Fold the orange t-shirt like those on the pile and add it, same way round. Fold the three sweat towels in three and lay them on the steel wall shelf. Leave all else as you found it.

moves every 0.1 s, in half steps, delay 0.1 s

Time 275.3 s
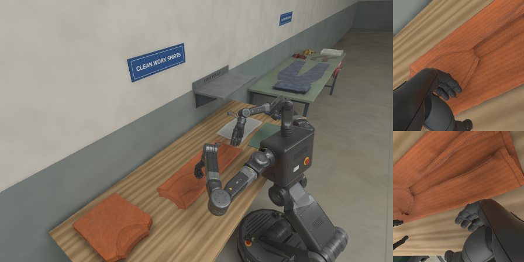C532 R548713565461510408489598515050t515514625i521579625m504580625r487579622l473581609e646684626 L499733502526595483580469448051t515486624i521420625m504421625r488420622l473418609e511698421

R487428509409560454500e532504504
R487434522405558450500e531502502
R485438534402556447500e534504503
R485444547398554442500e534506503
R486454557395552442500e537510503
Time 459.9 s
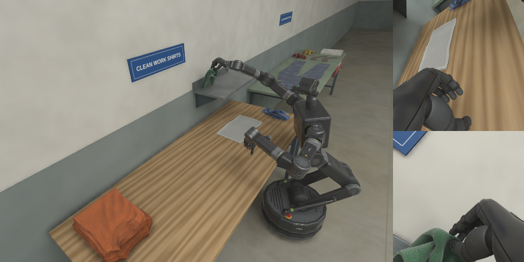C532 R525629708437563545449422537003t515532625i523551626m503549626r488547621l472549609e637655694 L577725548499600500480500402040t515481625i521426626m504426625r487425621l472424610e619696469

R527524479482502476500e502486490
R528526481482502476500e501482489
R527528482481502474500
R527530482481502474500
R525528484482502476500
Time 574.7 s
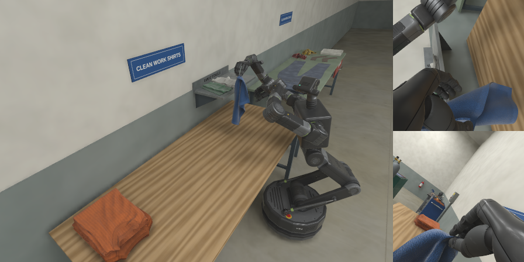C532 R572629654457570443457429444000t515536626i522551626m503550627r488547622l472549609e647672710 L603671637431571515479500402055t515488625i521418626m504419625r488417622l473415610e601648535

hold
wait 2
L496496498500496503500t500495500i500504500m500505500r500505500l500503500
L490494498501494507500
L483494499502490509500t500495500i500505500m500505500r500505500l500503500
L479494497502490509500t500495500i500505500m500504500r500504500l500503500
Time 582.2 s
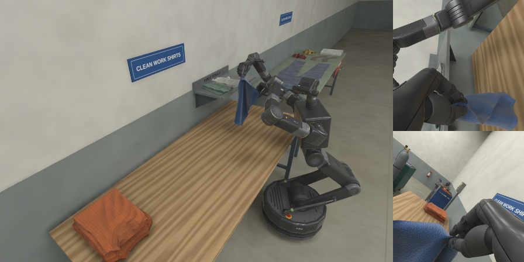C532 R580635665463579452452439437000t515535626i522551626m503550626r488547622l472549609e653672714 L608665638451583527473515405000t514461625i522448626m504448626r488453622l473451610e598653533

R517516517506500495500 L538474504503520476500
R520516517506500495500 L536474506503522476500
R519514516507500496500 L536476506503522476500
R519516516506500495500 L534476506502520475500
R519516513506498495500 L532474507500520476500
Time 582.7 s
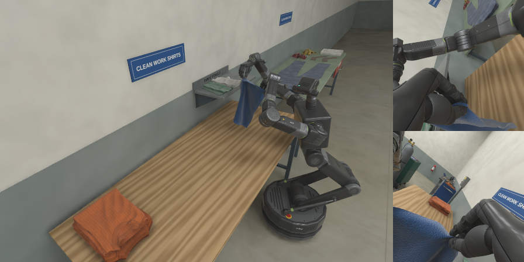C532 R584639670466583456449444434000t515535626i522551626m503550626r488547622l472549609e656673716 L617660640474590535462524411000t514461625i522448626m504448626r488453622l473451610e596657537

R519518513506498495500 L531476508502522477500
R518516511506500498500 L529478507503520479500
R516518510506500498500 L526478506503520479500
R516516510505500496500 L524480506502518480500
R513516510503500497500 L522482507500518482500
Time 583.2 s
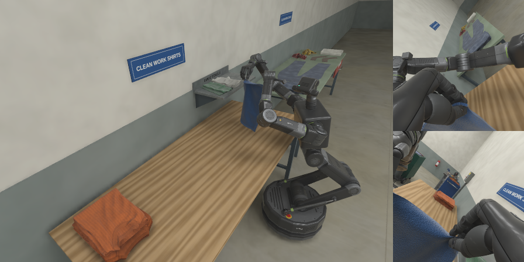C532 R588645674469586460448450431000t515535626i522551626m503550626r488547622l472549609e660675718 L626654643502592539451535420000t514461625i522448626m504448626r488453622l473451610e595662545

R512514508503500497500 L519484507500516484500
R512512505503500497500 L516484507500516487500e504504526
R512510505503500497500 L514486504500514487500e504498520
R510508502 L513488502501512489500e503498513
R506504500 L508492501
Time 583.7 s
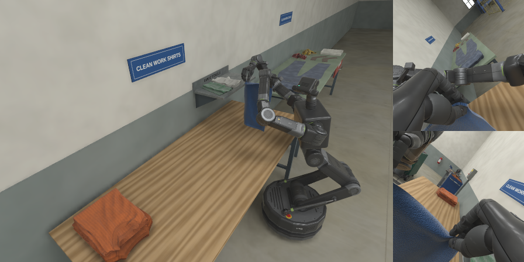C532 R591649677471588462446452430000t515535626i522551626m503550626r488547622l472549609e663677719 L631650645519591537445541427000t514461625i522448626m504448626r488453622l473451610e595665552

hold
R503498497
hold
hold
hold
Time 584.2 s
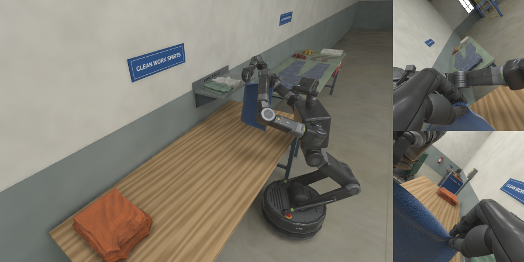C532 R592650677471588462446452430000t515535626i522551626m503550626r488547622l472549609e664678720 L632650646521590537445542428000t514461625i522448626m504448626r488453622l473451610e595664552

hold
hold
hold
hold
hold
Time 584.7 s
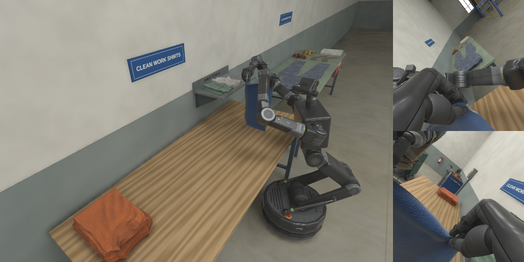C532 R592650677472588462446452430000t515535626i522551626m503550626r488547622l472549609e664678720 L631650646521590537445542428000t514461625i522448626m504448626r488453622l473451610e595664552

hold
hold
hold
hold
hold
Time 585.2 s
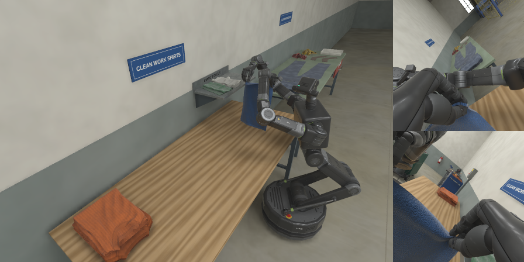C532 R592650677472588462446452430000t515535626i522551626m503550626r488547622l472549609e664678720 L631650646521590537445542428000t514461625i522448626m504448626r488453622l473451610e595664552

hold
hold
hold
hold
hold
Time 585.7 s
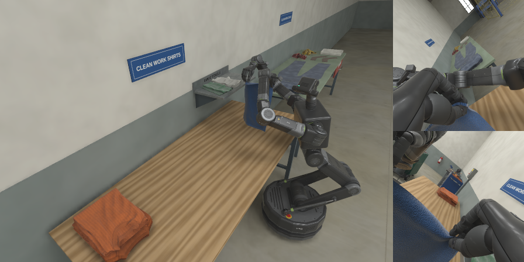C532 R592650677472588462446452430000t515535626i522551626m503550626r488547622l472549609e664678720 L631650646521590537445542428000t514461625i522448626m504448626r488453622l473451610e595664552

hold
hold
hold
hold
hold
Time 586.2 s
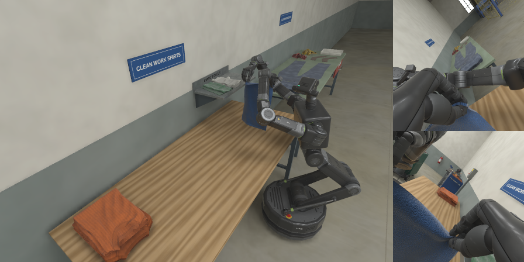C532 R592650677472588462446452430000t515535626i522551626m503550626r488547622l472549609e664678720 L631650646521590537445542428000t514461625i522448626m504448626r488453622l473451610e595664552

hold
hold
hold
hold
hold
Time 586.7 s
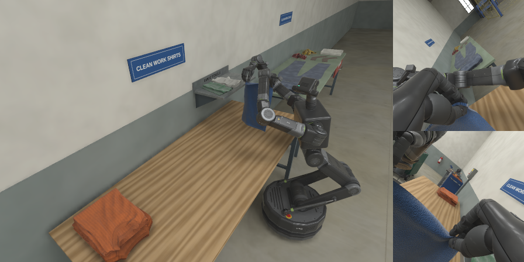C532 R592650677472588462446452430000t515535626i522551626m503550626r488547622l472549609e664678720 L631650646521590537445542428000t514461625i522448626m504448626r488453622l473451610e595664552

hold
hold
hold
hold
hold
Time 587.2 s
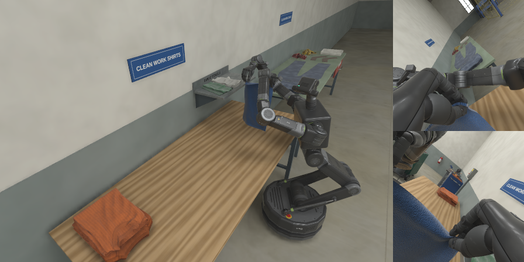C532 R592650677472588462446452430000t515535626i522551626m503550626r488547622l472549609e664678720 L631650646521590537445542428000t514461625i522448626m504448626r488453622l473451610e595664552

hold
hold
hold
hold
hold
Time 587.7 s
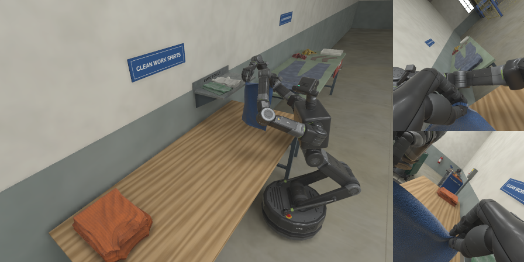C532 R592650677472588462446452430000t515535626i522551626m503550626r488547622l472549609e664678720 L631650646521590537445542428000t514461625i522448626m504448626r488453622l473451610e595664552

hold
hold
hold
hold
hold
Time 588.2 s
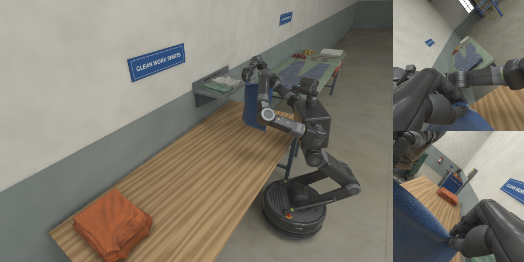C532 R592650677472588462446452430000t515535626i522551626m503550626r488547622l472549609e664678720 L631650646521590537445542428000t514461625i522448626m504448626r488453622l473451610e595664552

R504512502504502502500e516504507 L503502503
R506528508504502505500 L503506510499500498500e504494507
R508536509504504505500 L503508513e504492505
R505538509504504505500 L502510512499502498500e503496503
R503536503504502505500 L500510506e501498504
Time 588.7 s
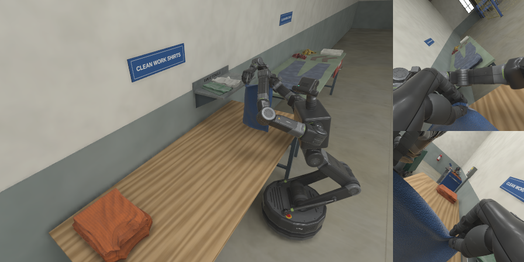C532 R592656679469588465446453430000t515535626i522551626m503550626r488547622l472549609e668681722 L632651648522591536445542428000t514461625i522448626m504448626r488453622l473451610e596664553

R502534499504502505500 L498512501
R499528493 L495514494
R495524488 L494516487
R486520478 L486516475
R480518470502500499500 L479518466
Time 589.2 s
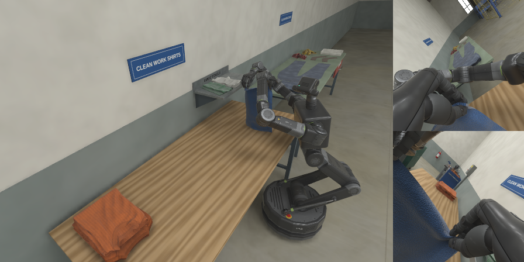C532 R591664678466588467446453430000t515535626i522551626m503550626r488547622l472549609e674685723 L630656648523591536445542428000t514461625i522448626m504448626r488453622l473451610e595665552

R476520463 L473522460
R475522461503500497500 L471524457
R475526461 L472526458
R476528463503500500500 L475530458
R475532461503500500500 L475536458e489534457
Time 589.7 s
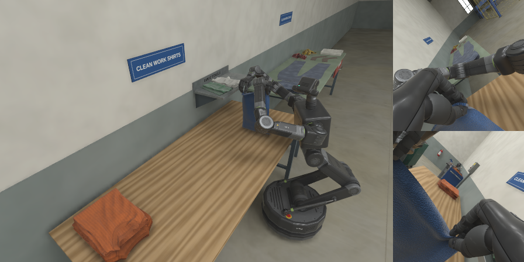C532 R584671669468589468445455429000t515535626i522551626m503550626r488547622l472549609e669686722 L623662638523590536445542428000t514461625i522448626m504448626r488453622l473451610e591673543

R473536460e482504494 L471538457e491534455
R472542455503500497500 L470540455e492544460
R472540455 L468542454e494550465
R470546452 L468548451
R468548454502500499500 L467548452
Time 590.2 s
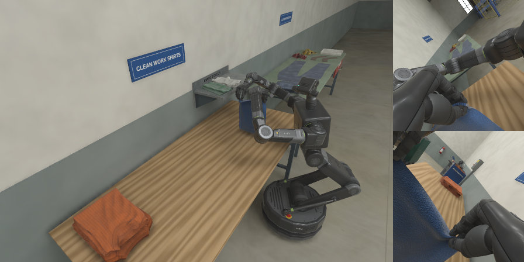C532 R577681660469590470445457428000t515535626i522551626m503550626r488547622l472549609e663687721 L615672628523590536445542428000t514461625i522448626m504448626r488453622l473451610e589684532

R467552452 L467554449
R466554450 L463556447
R466556448 L463558445
R465560446501500502500 L463560445502500499500
R465560446503500500500 L463562445e516546447
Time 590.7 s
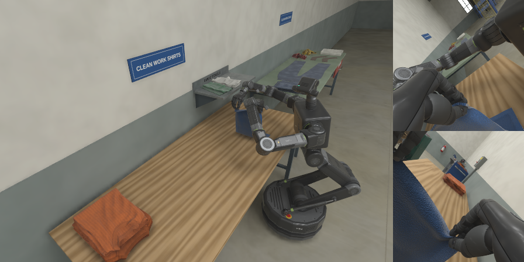C532 R568695648470591471445458428000t515535626i522550626m503550626r488547622l472549609e655691717 L605687615523590536445542428000t514461625i522448626m504448626r488453622l473451610e590697520

R463560447e461514478 L462562446e518540450
R464558449 L462562446502500499500e521540453
R466558450 L463562445
R466560450502500499500 L463562445
R466558450 L463562447502500499500
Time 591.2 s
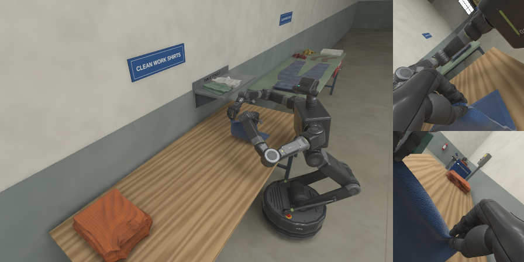C532 R557713634470591472444459427000t515535626i522550626m503550626r488547622l472549609e645696712 L594705600524589538446545429000t514461625i522448626m504448626r488453622l473451610e595709507

R467556452503500500500 L464560449
R468556454503500500500 L466560450
R470554455 L466558450502500499500
R472552458502502499500e465514465 L468556454e517518477
R472548458502502499500 L468554454502500499500e514514480
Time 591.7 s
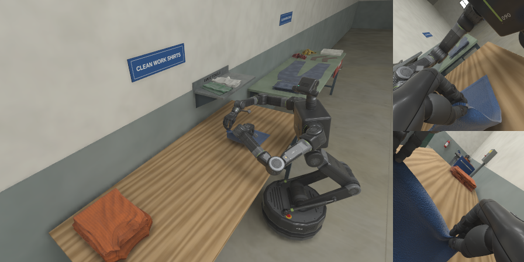C532 R548728622471592473444461427000t515535626i522550626m503550626r488547622l472549609e635702703 L584721587525588539447547430000t514461625i522448626m504448626r488453622l473451610e601717499

R473544460503500500500 L469552458502500499500e512514487
R476544463504500499500 L472550458502500499500
R476540465 L472546461502500499500
R477536467502500499500 L473544462502500499500
R480534470502500499500 L476540465502502499500
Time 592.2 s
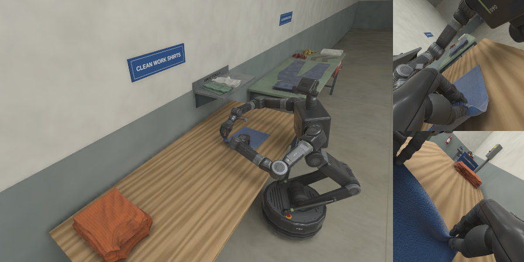C532 R541740612473593476443464426000t515535626i522550626m503550626r488547622l472549609e627706694 L576735576527587541447549430000t514461625i522448626m504448626r488453622l473451610e604721494

R482530473502500499500 L478538468
R482526476503500500500 L481534472500500500500
R485522479503500500500 L484532475e500498497
R489518481503500497500 L486530478500500500500e499494498
R490516482 L486526480
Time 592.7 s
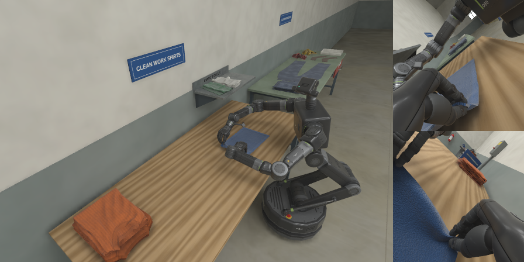C532 R536748605474594477443466425000t515535626i522550626m503550626r488547622l472549609e621710685 L570745568528587542448550431000t514461625i522448626m504448626r488453622l473451610e606723494

R490514485502500499500 L487524482
R492514488503502500500 L490522485
R494508490503500500500 L492518488
R498502494502500499500 L496510493
R499500498
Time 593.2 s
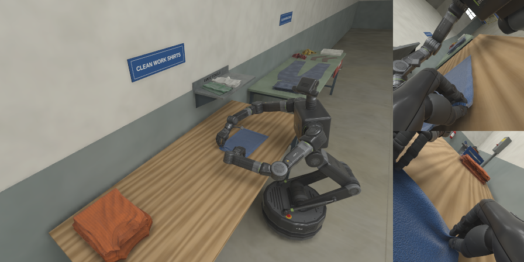C532 R533752602475595479442469425000t515535626i522550626m503550626r488547622l472549609e619711679 L567751564528586542447550431000t514461625i522448626m504448626r488453622l473451610e605724495

hold
hold
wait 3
R504498505 L502496506
hold
hold
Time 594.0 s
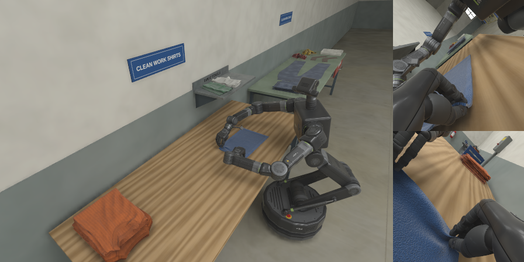C532 R533752602476595480442469425000t515535626i522550626m503550626r488547622l472549609e618711679 L567751564528587542447550431000t514461625i522448626m504448626r488453622l473451610e605724495

R501498502 L501498502
hold
hold
R499500496506500495500t501516495i499494498m501496498r499502500l500502501 Lt502485495i498508497m500503498r500498500l499498500
R496502493511500491500t500502498i500509502m501509500r499508500l497511502 L500496500t501499498i499495500m499492500r500492500l497489501
R495502491512500490500t500486499i500522501m500521500r499524501l499525502 L499496498t501517500i500482501m500483500r499475501l498475501
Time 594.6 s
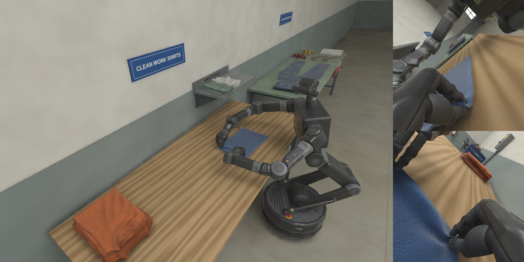C532 R533752601478596482441472424000t515535626i522551626m503550626r487548622l472550609e618710678 L567751565528587542447550431000t514461625i521448626m504448626r488452622l472450610e605724495

R495504491512500490500t500478499i500527500m501523500r500526500l500527500 L499496496t501526500i500475499m500479500r500471501l500474500
R494500492511500491500t500476499i499521499m501517499 L499496496t501525500i500478499r501480500
R496502495509500492500t500480499i499512498m501512499r501510499 L498494494t500513499m500487499r501491499l501491499
R498502494508498494500t500485499r500507499l501505499 L495494491r500495499l501494499
R498502494506498495500r500505500l501503499 L493494485m500495500
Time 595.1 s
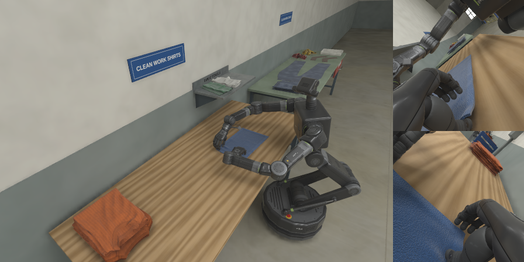C532 R531753600486599490440484422045t515516624i521578626m504575626r487575622l471579610e614707670 L566751563528587542447550431046t515485624i521422626m504425626r488424622l472422610e605723495

R496502495505500493500 L489492481
R496502495503500495500 L486490478
R496502495502500496500t501499500 L486490478
R499500496502500499500t500501500 L489490481
R500496497t500504501 L495488488
